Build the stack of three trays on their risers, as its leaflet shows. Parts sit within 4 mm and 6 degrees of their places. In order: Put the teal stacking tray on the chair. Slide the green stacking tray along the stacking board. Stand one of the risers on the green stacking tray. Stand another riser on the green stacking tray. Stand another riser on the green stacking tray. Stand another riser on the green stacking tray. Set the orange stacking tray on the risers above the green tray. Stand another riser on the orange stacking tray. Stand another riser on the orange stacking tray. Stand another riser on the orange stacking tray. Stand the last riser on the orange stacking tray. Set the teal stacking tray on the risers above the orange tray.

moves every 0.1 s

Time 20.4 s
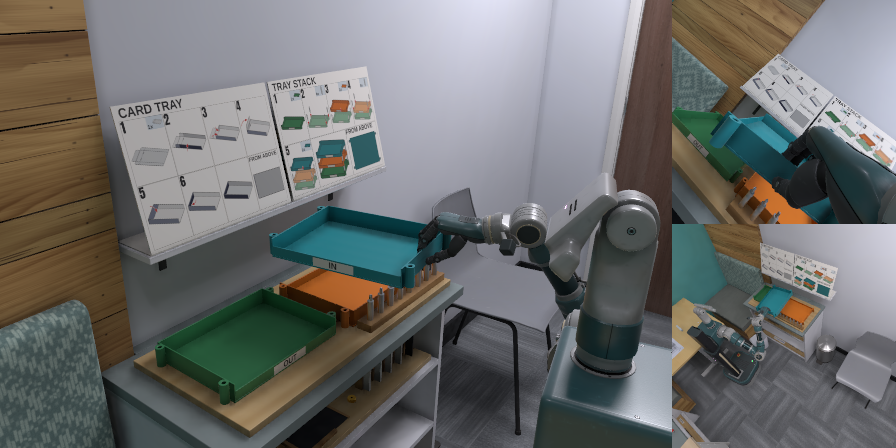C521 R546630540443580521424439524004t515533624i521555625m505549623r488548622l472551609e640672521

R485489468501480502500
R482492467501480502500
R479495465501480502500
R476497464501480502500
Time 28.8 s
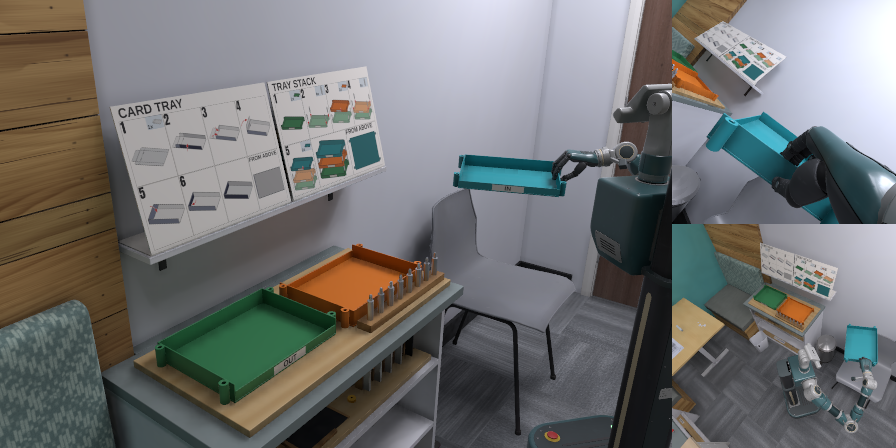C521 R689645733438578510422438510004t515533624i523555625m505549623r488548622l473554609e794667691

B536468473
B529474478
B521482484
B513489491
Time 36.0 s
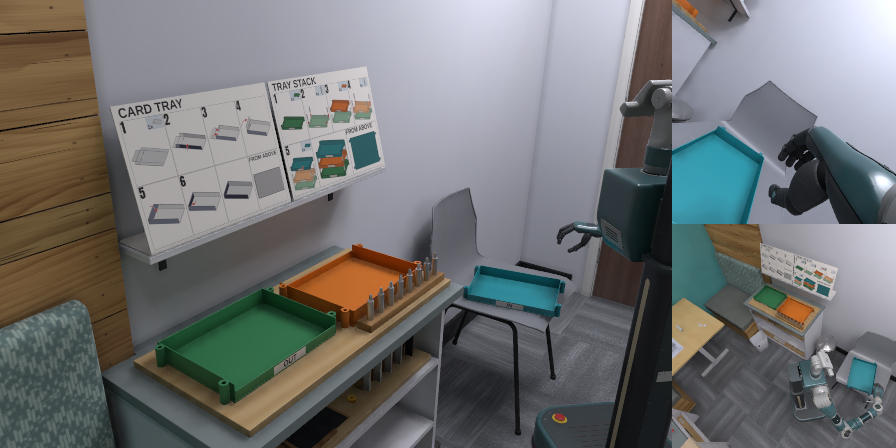C521 R719721772446582519425442532034t515522624i521572625m504571625r488571622l473574609e799694683

R513449526498507498500
R514448524498507497500
R515448520498508497500
R516447516498510496500
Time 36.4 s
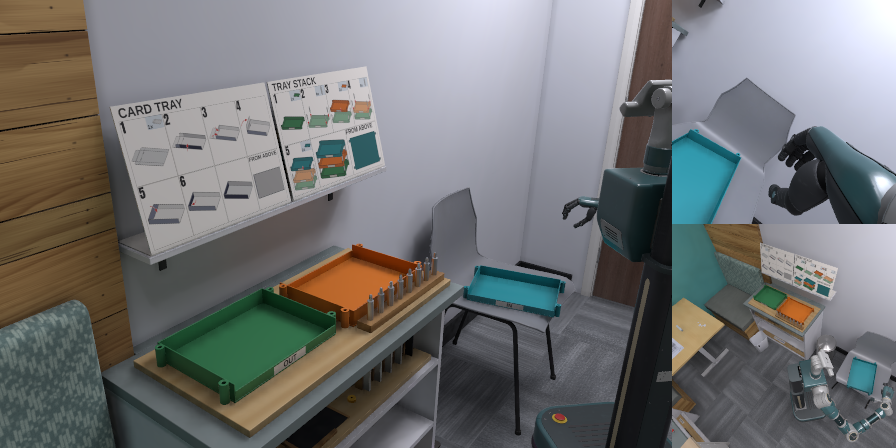C521 R726700782452585522427447542034t515522624i521572625m504571625r488571622l473574609e805684691

R518446511497511496500e522467511
R519445507496513495500
R520445502496514495500
R521445497496515494500
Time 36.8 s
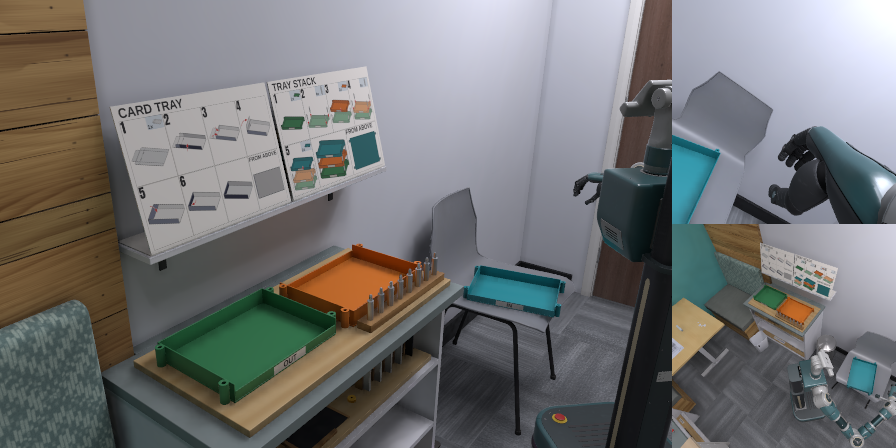C521 R734681785461589526431454556034t515522624i521572625m504571625r488571622l473574609e814670694

R522446493495516494500
R522448489494517494500
R521453486495517494500
R519459486495515494500
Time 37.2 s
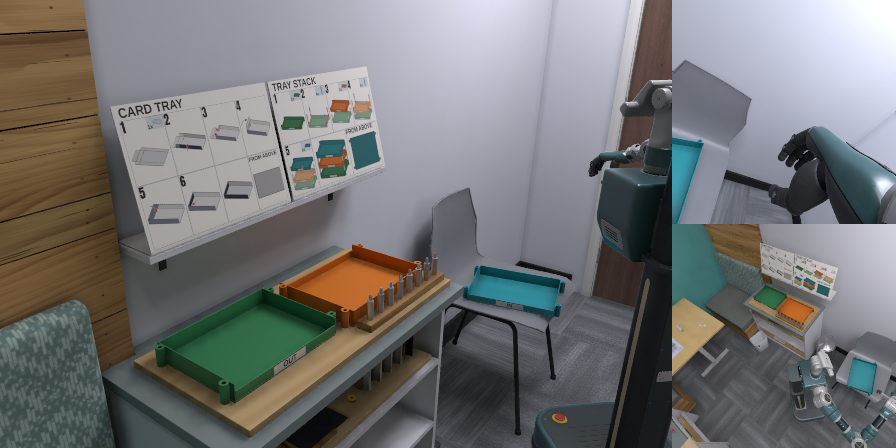C521 R745658780478594527445465576034t515522624i521572625m504571625r488571622l473574609e820657695

R515467487496512495500
R511475490497509496500
R506485493498506498500
R502493496
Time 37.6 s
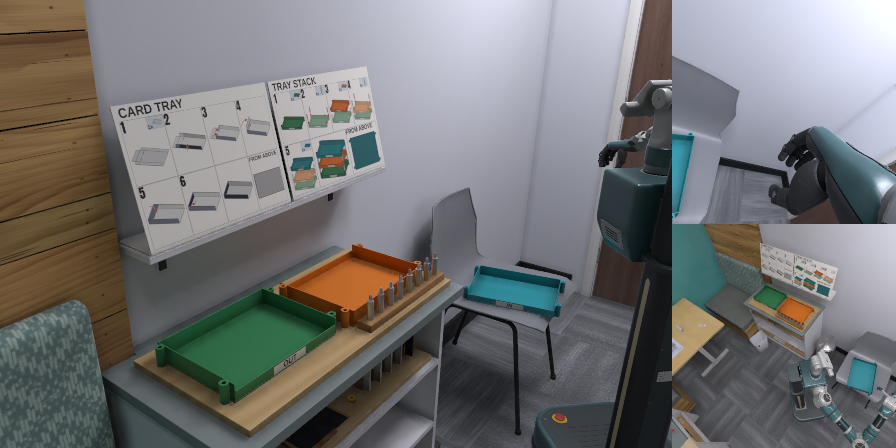C521 R750649777485596525453471583034t515522624i521572625m504571625r488571622l473574609e821651696

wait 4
R498500499
hold
R498500499
hold
hold
hold
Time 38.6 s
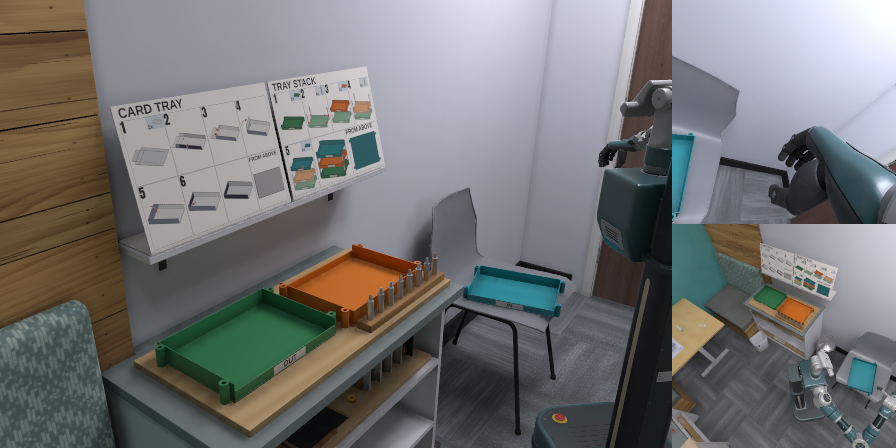C521 R749649777485596525453471583034t515522624i521572625m504571625r488571622l473574609e821651697

B498502502
B492507507
B484515515
B475523523
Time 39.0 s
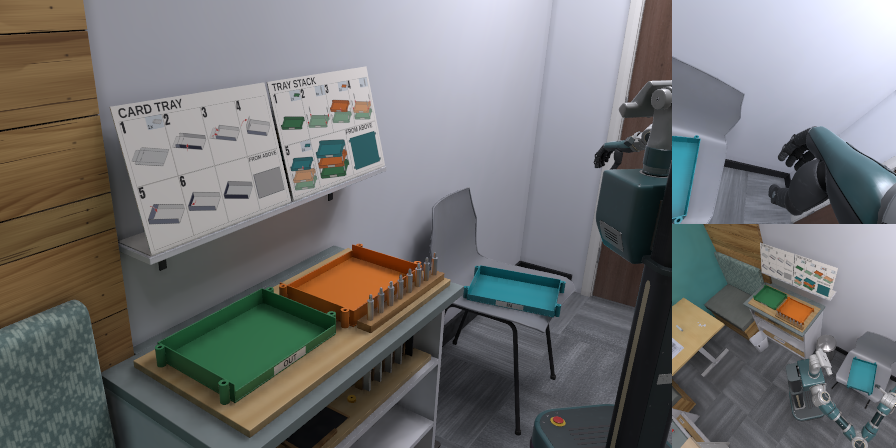C521 R742649773484596524450471582034t515522624i521572625m504571625r488571622l473574609e818651695

R497498497 B467530531
B460536537
B454540542
B451543545
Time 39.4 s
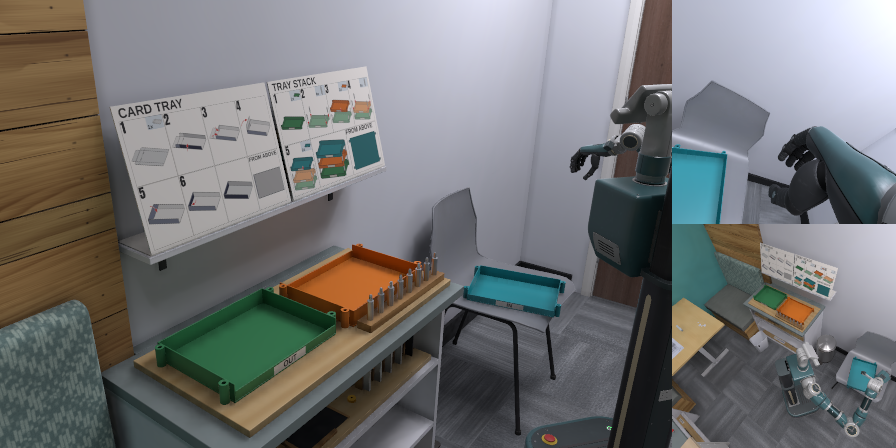C521 R712649756481596522442471576034t515522624i521572625m504571625r488571622l473574609e798651688

B449545547
B448545548
B449544547
B452542545
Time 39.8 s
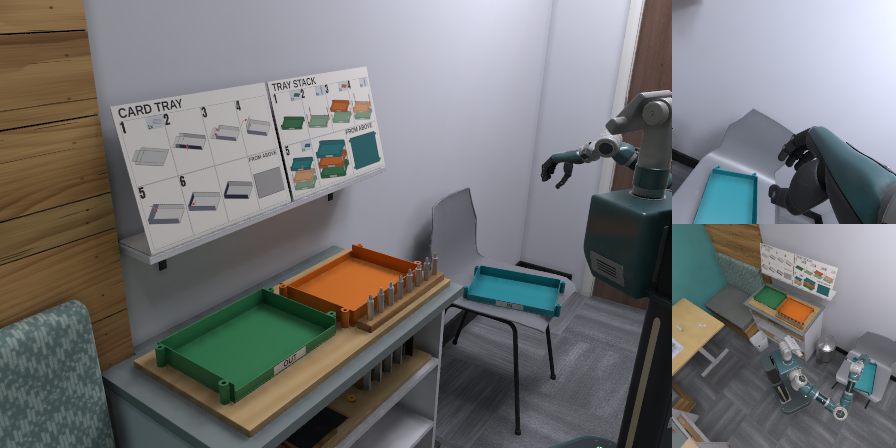C521 R679649730479596520432471567034t515522624i521572625m504571625r488571622l473574609e773651674

B456539541
B461534536
B468528530
B477521522
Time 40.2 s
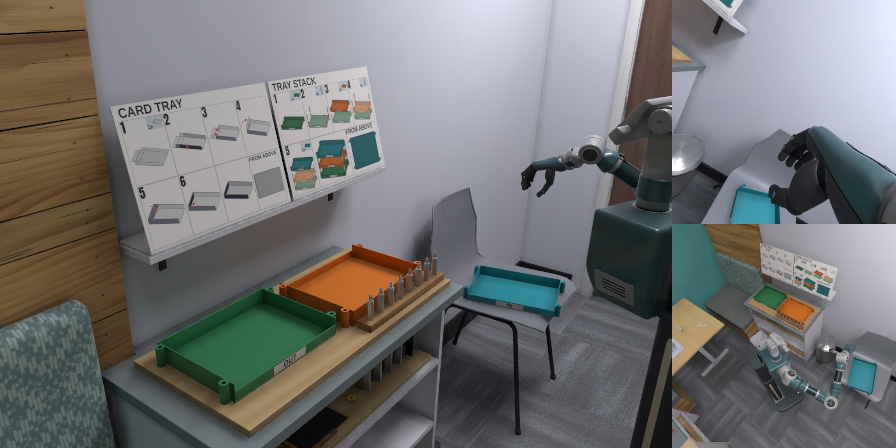C521 R657649708477596518425471560034t515522624i521572625m504571625r488571622l473574609e755651661

B485514514
B494506507
B498506505
B497513510
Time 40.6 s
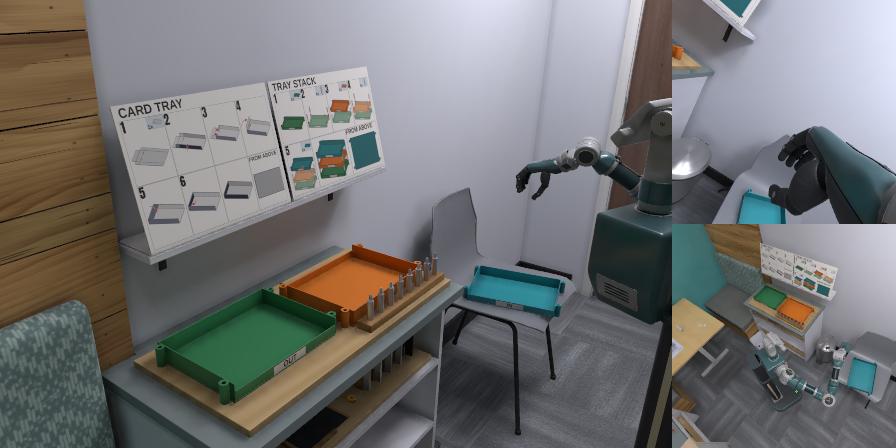C521 R653649704476596517424471558034t515522624i521572625m504571625r488571622l473574609e750651658

B492526519
B487538528
B484548535
B482556541
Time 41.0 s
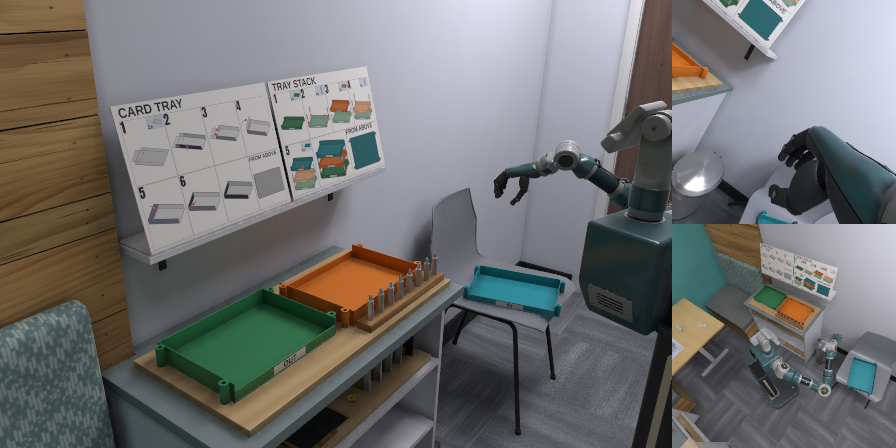C521 R628649687475596515419471551034t515522624i521572625m504571625r488571622l473574609e732651652

B480561545
B478564547
B477564548
B478564548
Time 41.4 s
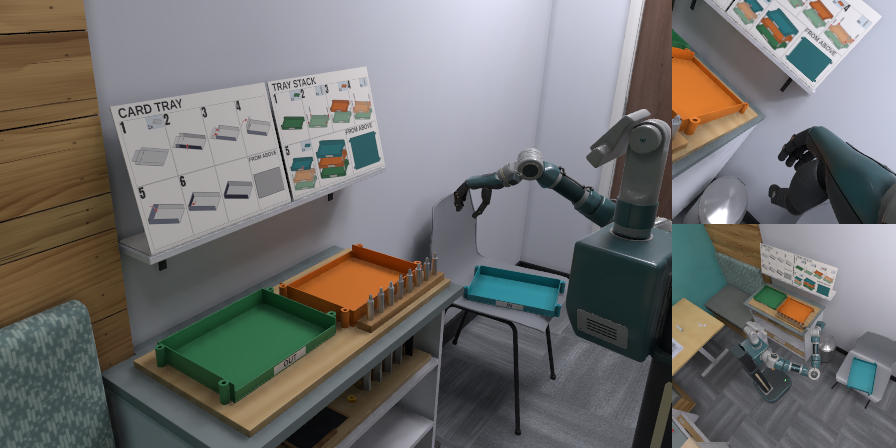C521 R592649657473596511413471540034t515522624i521572625m504571625r488571622l473574609e701651636

B479561546
B481557543
B483550538
B487542532
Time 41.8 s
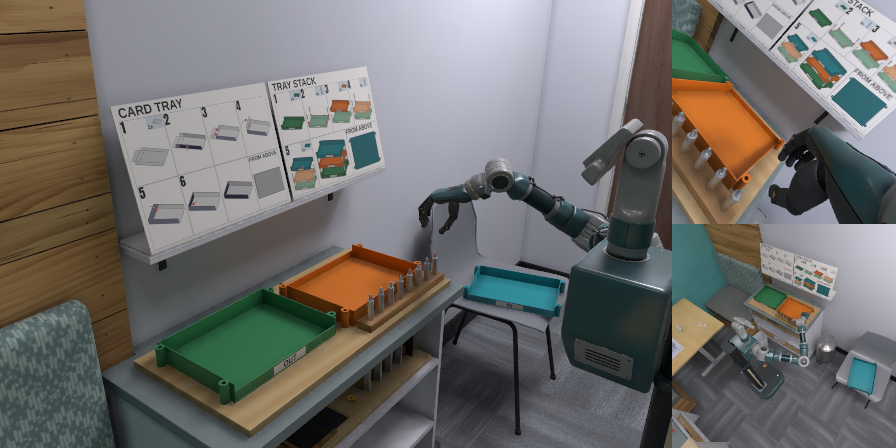C521 R564649627472596508409471529034t515522624i521572625m504571625r488571622l473574609e674651619

B490532524
B493521516
B497510507
B501506504
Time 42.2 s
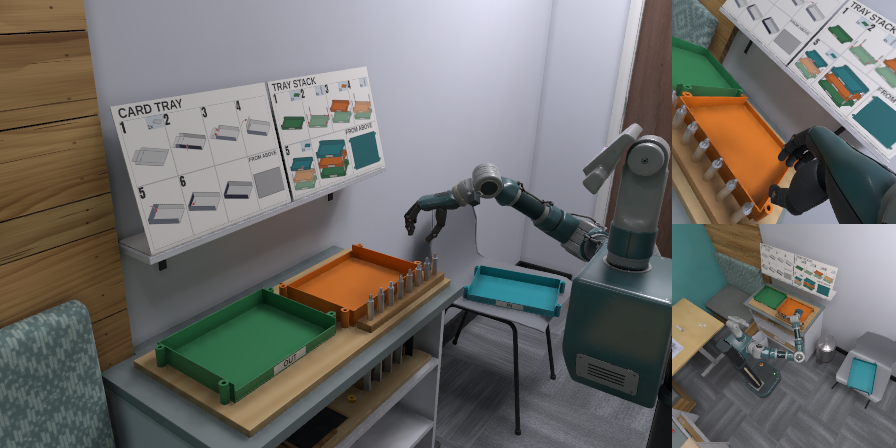C521 R555649616472596507408471525034t515522624i521572625m504571625r488571622l473574609e663651610

B504512509
B506524518
B509537528
B511548535
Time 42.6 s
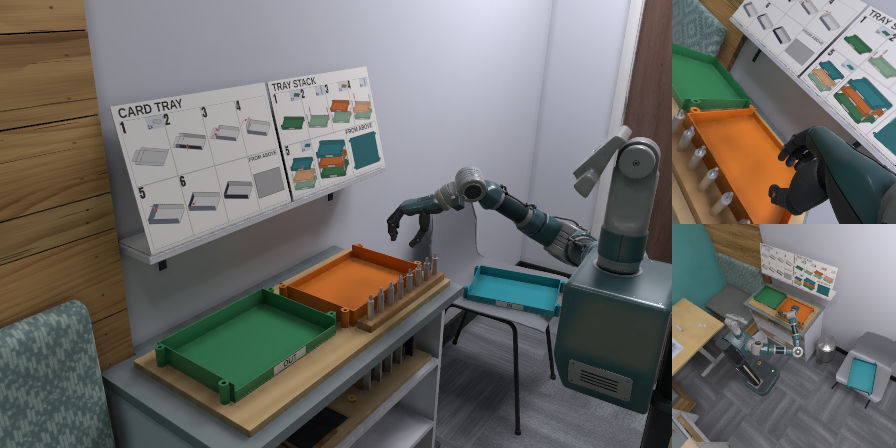C521 R543649608471596505407471521034t515522624i521572625m504571625r488571622l473574609e650651606

B512556540
B513562544
B514565547
B514567549
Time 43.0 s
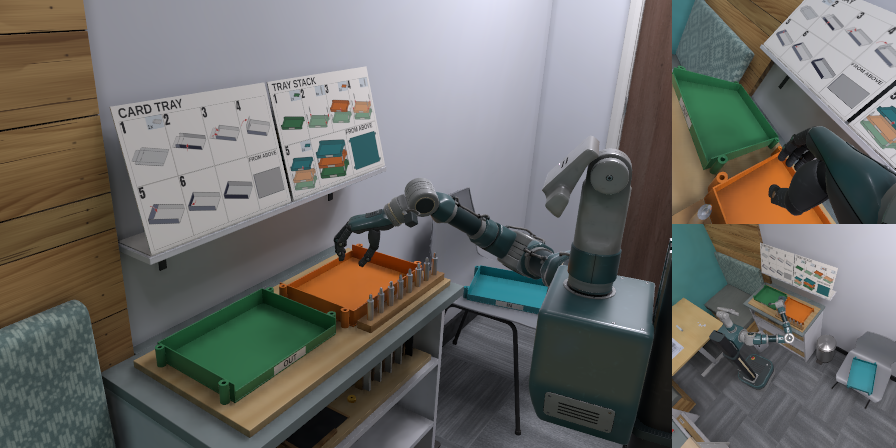C521 R504649573471596501405471508034t515522624i521572625m504571625r488571622l473574609e616651590

B514567549
B514565547
B513560544
B512554540
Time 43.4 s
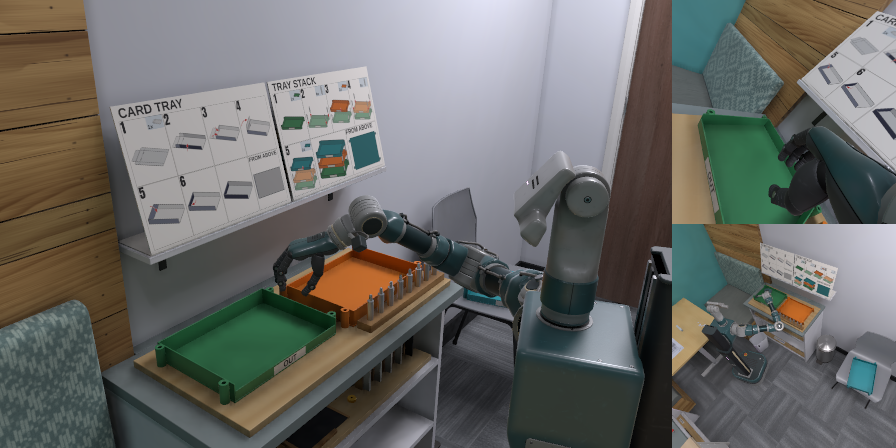C521 R473649536471596497404471495034t515522624i521572625m504571625r488572622l473574609e581651567

B510546534
B508536527
B506525519
B504514510
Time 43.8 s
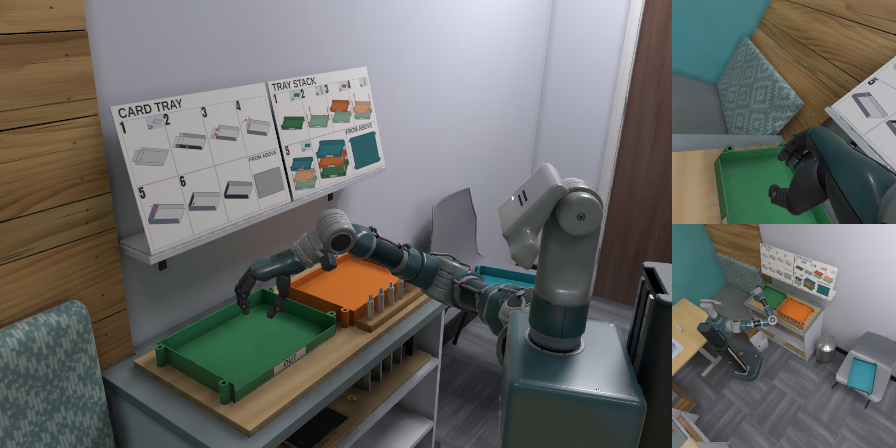C521 R459649514471596495405471488034t515522624i521572625m504571625r488571622l473574609e562651552

hold
hold
hold
hold
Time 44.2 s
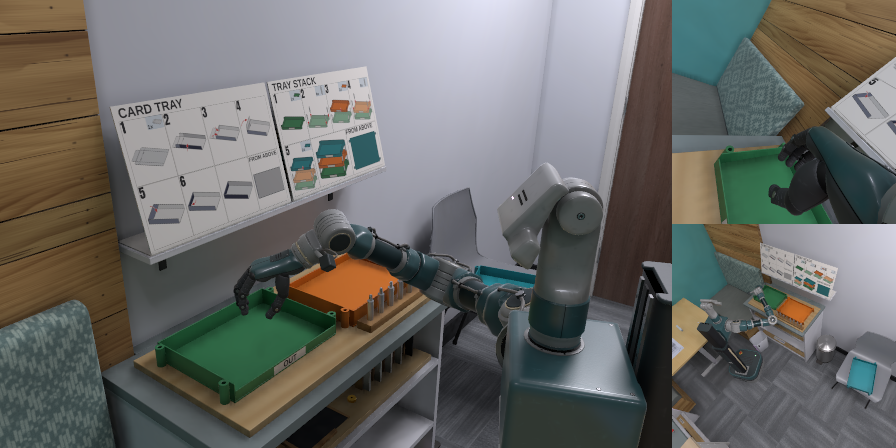C521 R459649515471596495405471488034t515522624i521572625m504571625r488571622l473574609e561651551

hold
hold
hold
hold
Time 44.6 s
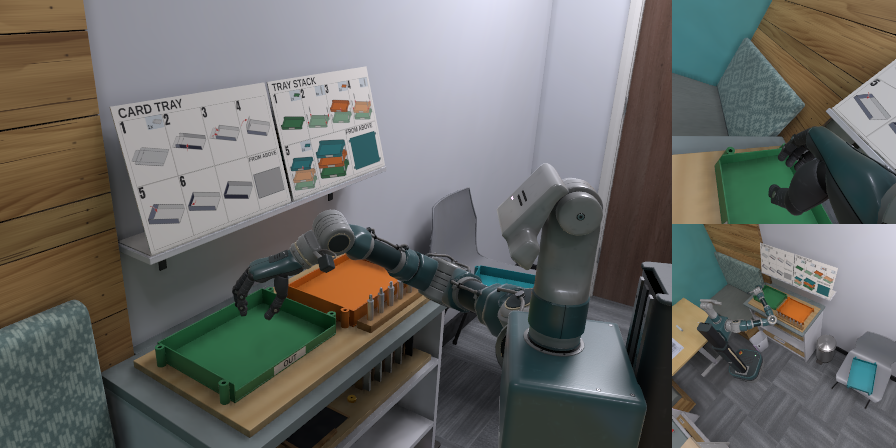C521 R459649514471596495405471488034t515522624i521572625m504571625r488571622l473574609e560651550

R508492499500504499500
R517484498500509498500
R526474498500514497500
R531470498499517496500
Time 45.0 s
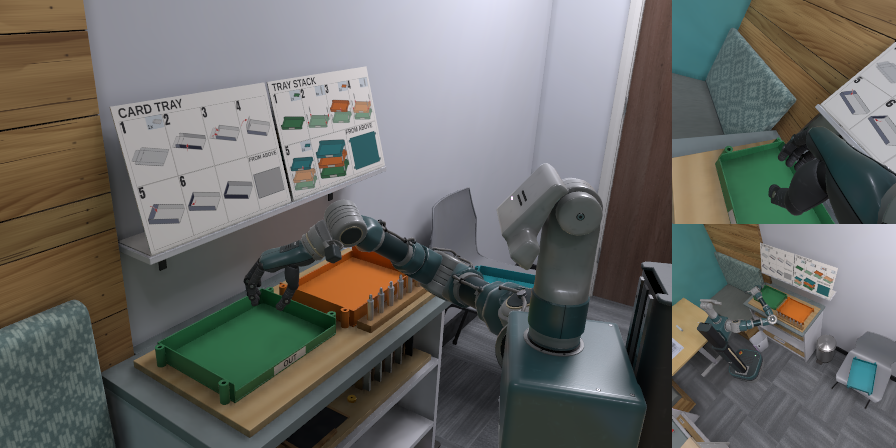C521 R467642514474597499404474502034t515522624i521572625m504571625r488571622l473574609e561648551

R532469498499519496500
R531472499499520496500
R524482499499519495500
R516496500499519495500
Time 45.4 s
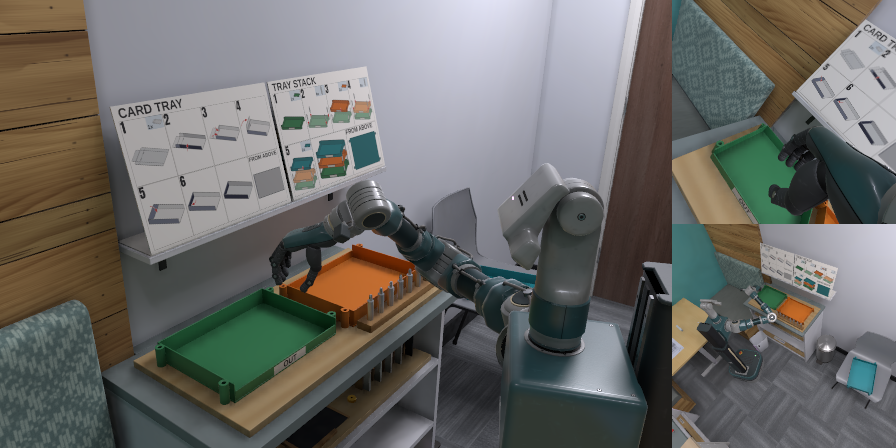C521 R478632515480598504407480529034t515522624i521572625m504571625r488571622l473574609e559641552

R504516502499519495500
R496532504500519495500
R489545505500518495500
R487550505500516496500
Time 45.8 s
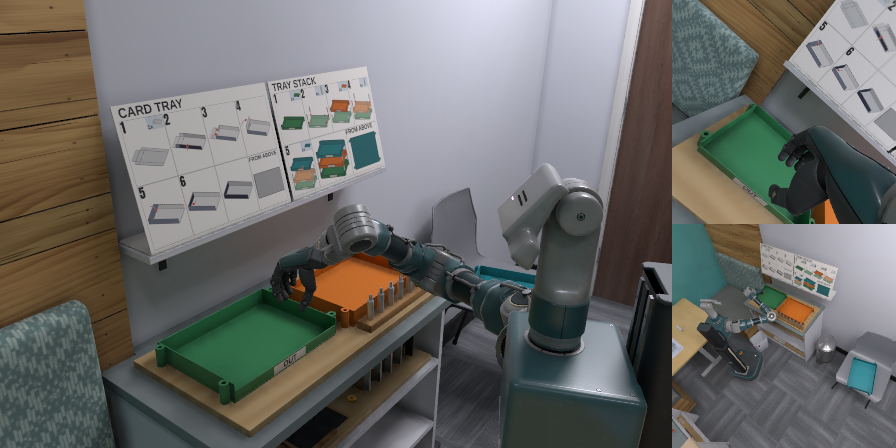C521 R476647517488599507417486553034t515522624i521572625m504571625r488572622l473574609e555644550

R489549503500512497500
R493543501500508499500
R497533500500504500500e508511500
R499524500500502500500e509506502
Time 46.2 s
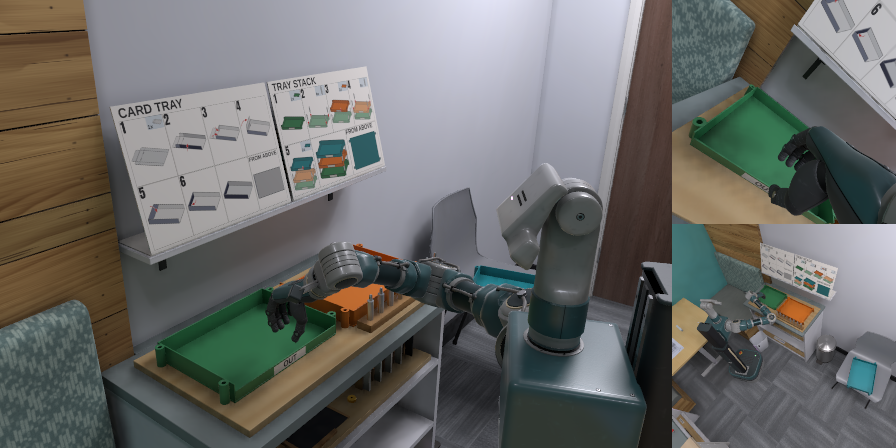C521 R473663518490599508422488562034t515522624i521572625m504571625r488572622l473574609e555651549

R500512499
hold
hold
R501499499
R501501499
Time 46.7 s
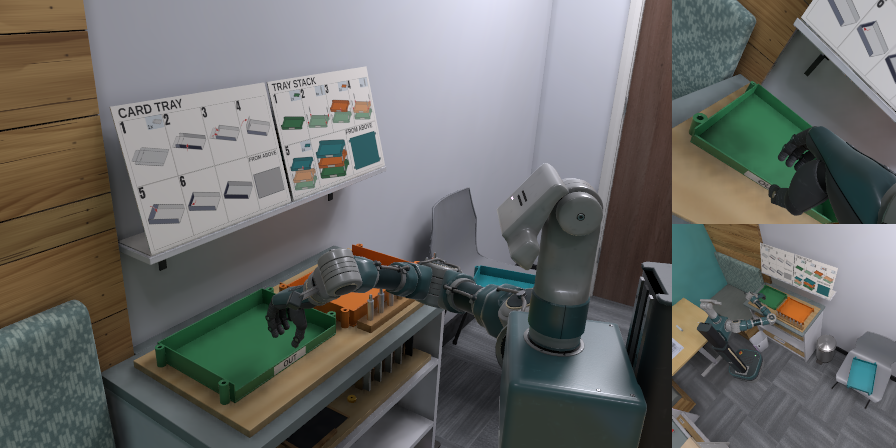C521 R473666518490599508422488562034t515522624i521572625m504571625r488572622l473574609e556651549

R502510501
R502519502
R502524502
R502524501500499500500
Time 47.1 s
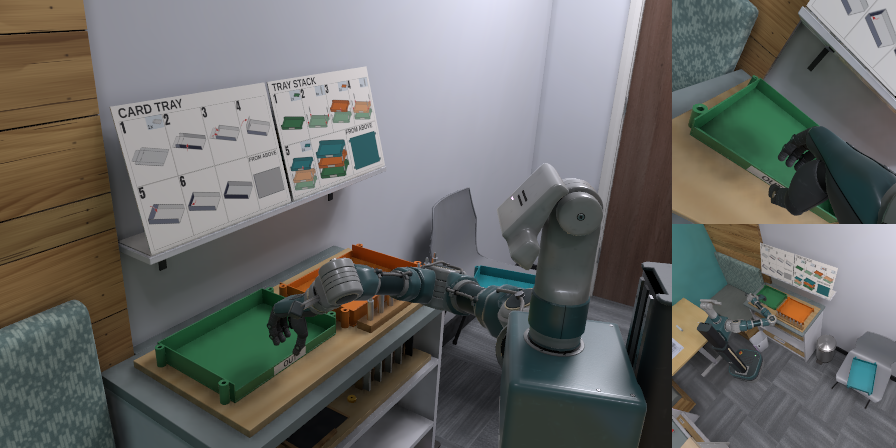C521 R474672519491599508422488562034t515522624i521572625m504571625r488572622l473574609e559654549

R502521501
R502517499
R504512496
R508508493
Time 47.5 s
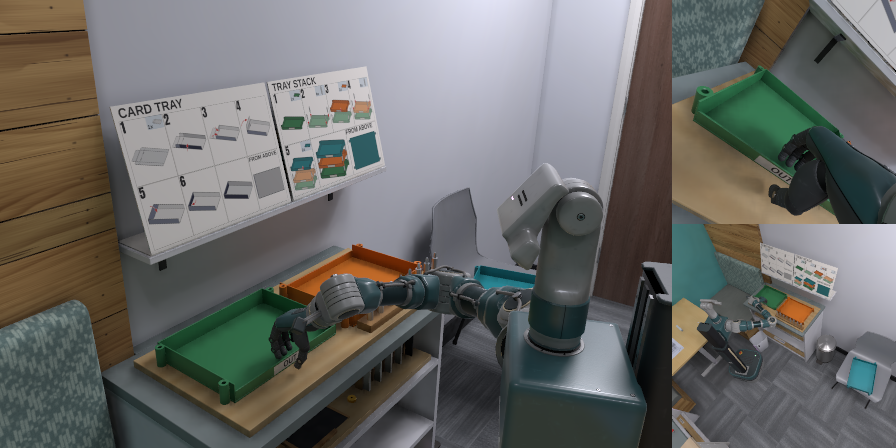C521 R474680519491599507422488561034t515522624i521572625m504571625r488572622l473574609e563656550

R511504491
R513501490
R513499489
R514499488i499499500
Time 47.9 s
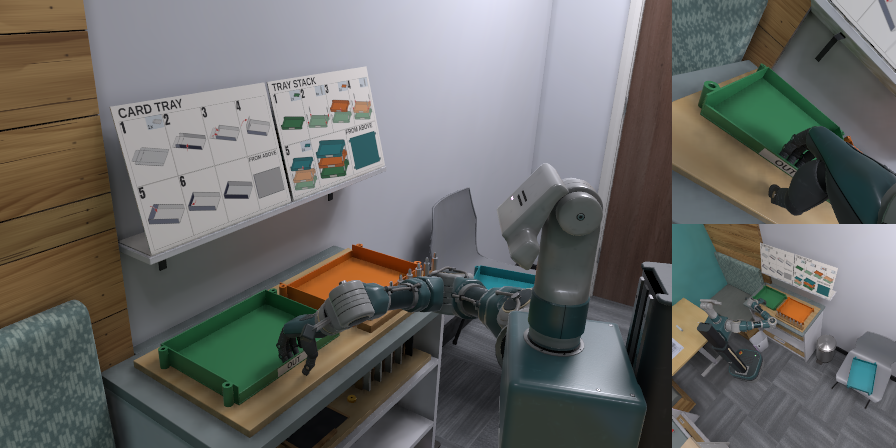C521 R479681515490599508422488561035t515522624i521572625m504572625r487572622l473574609e564657550

R513499488
R513500489
R513500490m500499500
R511499490r500500499
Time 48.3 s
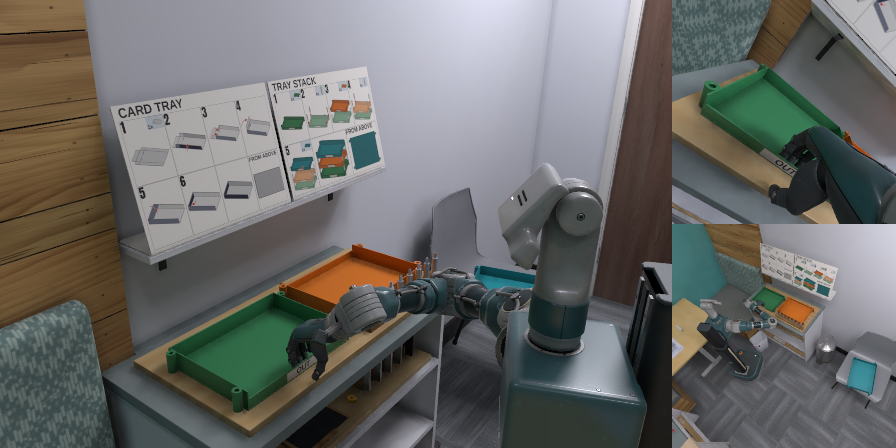C521 R484681511490599508422488561035t515522624i521572625m504572625r487572622l473574609e565657550

R507499494i500498501
hold
hold
hold
Ri501499499r500500501
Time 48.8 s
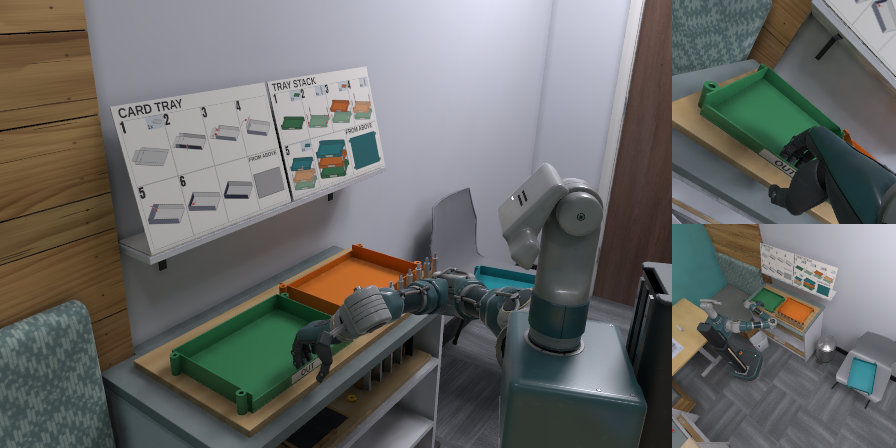C521 R486681510490599507422488561034t515522624i521571626m504571626r487572621l473574609e565657550

hold
hold
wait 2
R496499503
R491499507
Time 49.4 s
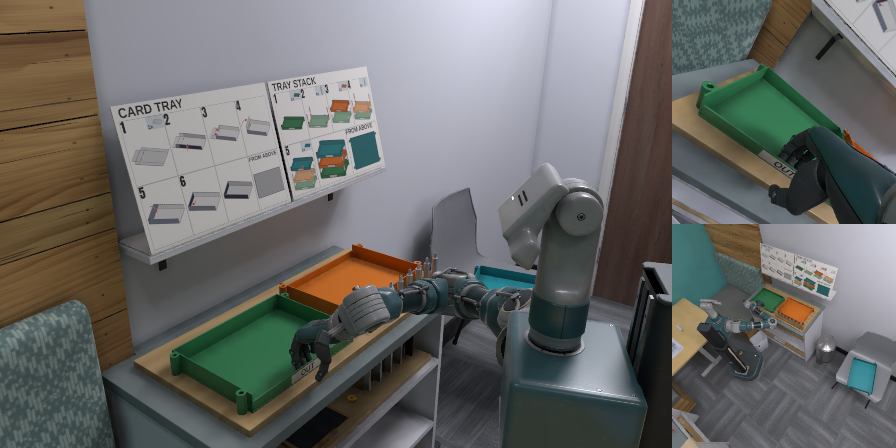C521 R485681511491599507422488561034t515522624i522571625m504571626r487572622l473574609e565657550

R488499509
R488499508i499501500
R490499507e499496501
R492499506
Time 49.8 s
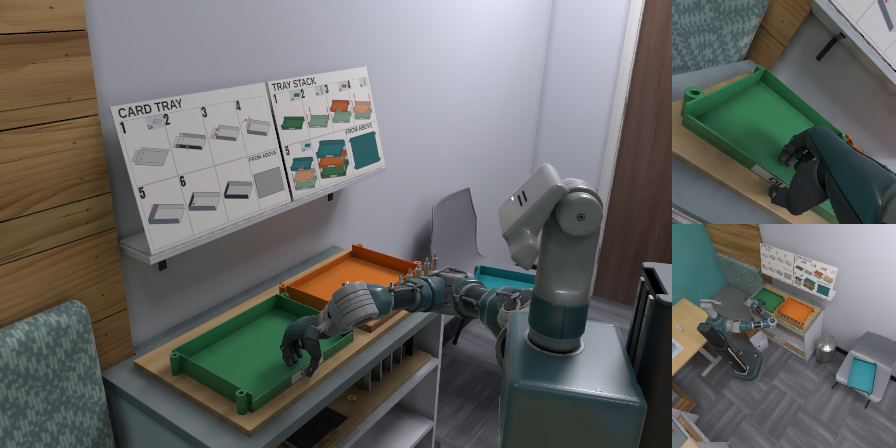C521 R480681515491599507422488561034t515522624i521571625m504571626r487572622l473574609e564657550

R498496502
R503492497
R504482496
R503472498
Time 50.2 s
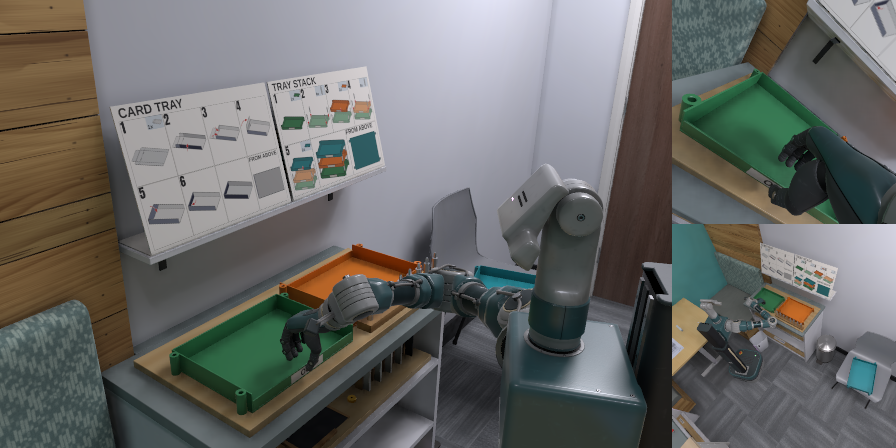C521 R480678515490599508422488561034t515522624i521571625m504571626r487572622l473574609e564655550

R504460502
R508455507
R517460519500499500500
R527472531
